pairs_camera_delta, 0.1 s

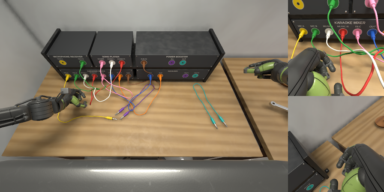R 430 -118 515, -51 -12 85, 81 -38 44, 14, tips 17 26 106, 17 67 108, 6 43 74, -10 40 66, -22 39 59. L -303 24 640, 47 32 82, 42 74 -53, 14, tips 17 -26 106, 17 -68 108, 7 -44 74, -10 -41 66, -21 -39 59. Base. Head 0 58. Camera 639, 0 -53 -85

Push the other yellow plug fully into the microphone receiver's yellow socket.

R: position x=+0 y=+0 z=+0 rotation rx=-0.1 ry=+0.0 rz=+0.0 grip=+1 thumb thumb_x=+0 thumb_y=+0 thumb_z=+0 index index_x=+0 index_y=+0 index_z=+0 middle middle_x=+0 middle_y=+0 middle_z=+0 ring ring_x=+0 ring_y=+0 ring_z=+0 little little_x=+0 little_y=+1 little_z=+0 | L: position x=+44 y=+27 z=-5 rotation rx=+2.1 ry=+8.8 rz=+12.8 grip=-1 thumb thumb_x=+1 thumb_y=+0 thumb_z=+0 index index_x=+0 index_y=+0 index_z=+0 middle middle_x=+0 middle_y=+0 middle_z=+0 ring ring_x=+0 ring_y=+0 ring_z=-1 little little_x=+0 little_y=+0 little_z=+0 | base forward=+0 left=+0 turn_left=+0.0
